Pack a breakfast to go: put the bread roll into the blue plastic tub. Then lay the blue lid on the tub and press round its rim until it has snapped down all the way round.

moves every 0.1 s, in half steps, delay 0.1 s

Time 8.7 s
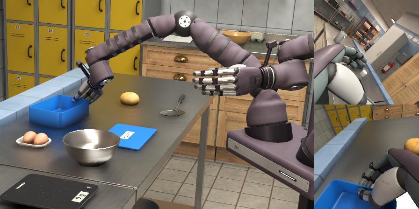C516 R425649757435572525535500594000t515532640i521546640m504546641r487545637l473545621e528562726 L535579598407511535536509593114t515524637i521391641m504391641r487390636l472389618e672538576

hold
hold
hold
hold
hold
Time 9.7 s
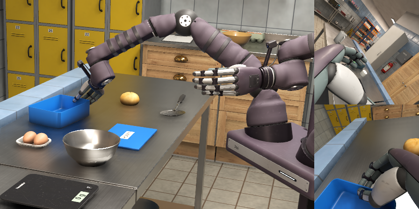C516 R426649758435572525535500594000t515532640i521546640m504546640r488544636l473545621e528562726 L535579598407511535536509593114t515524637i521391641m504391641r487390636l472389618e672538576

R573498541
R579498544
R581498544t499511497i500495498m500499500
R583498544
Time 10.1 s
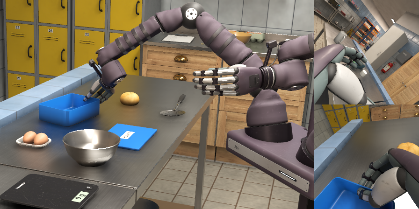C516 R437649764435572525535500594000t516532640i521547640m504546640r488544636l473545621e534556729 L535579598407511535536509593114t515524637i521391641m504391641r487390636l472389618e672538576

R583498544
R585498544
R570498536
R547498523
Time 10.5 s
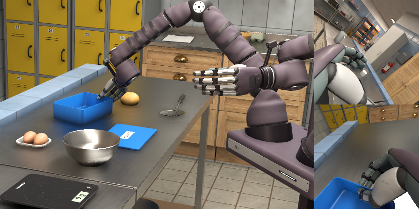C516 R450649771435572525535500594000t515532640i521547640m504546641r488544636l473545621e541549732 L535579598407511535536509593114t515524637i521391641m504391641r487390636l472389618e672538576

hold
hold
hold
hold
Rt499508498i499496498r500500499
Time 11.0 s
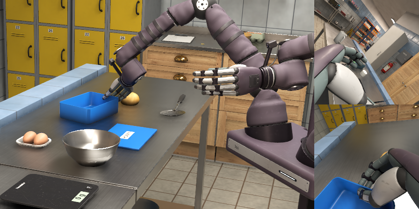C516 R454649773435572525535500594000t515532640i521547640m504546641r488544636l473545621e544547733 L535579598407511535536509593114t515524637i521391641m504391641r487390636l472389618e672538576

Rt500503499i500499499m500499500r500500499
Rt500499500i500501500m500501500r500501500l500501500
R502498500t500497500i500503500m500504500r500503501l500504500
Rt500495500i500505500m500506500r500505501l500506500
Rt500484500i501517500m500515499r500521501l500519500
Rt500474499i500522500m500528499r500526500l499530500
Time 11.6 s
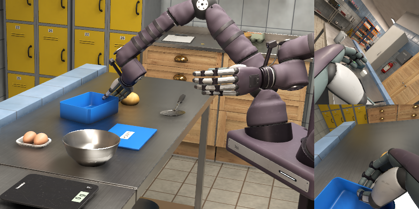C516 R454649773435572525535500594005t515529640i521550640m504549641r488547636l473548621e544547733 L535579598407511535536509593114t515524637i521391641m504391641r487390636l472389618e672538576

Rt500479500i500526501m500524500r500529499l500527500
Ri499517500m500518500
Rl500508499
Rm500503500
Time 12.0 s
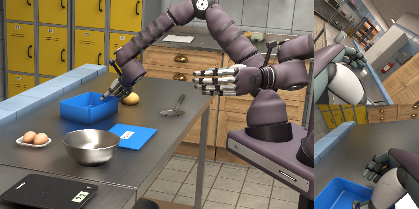C516 R454649773435572525535500594057t515505640i521577641m504577640r488578636l472578621e544547733 L535579598407511535536509593114t515524637i521391641m504391641r487390636l472389618e672538576

Rl500503500
hold
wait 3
R502494500
R502478500
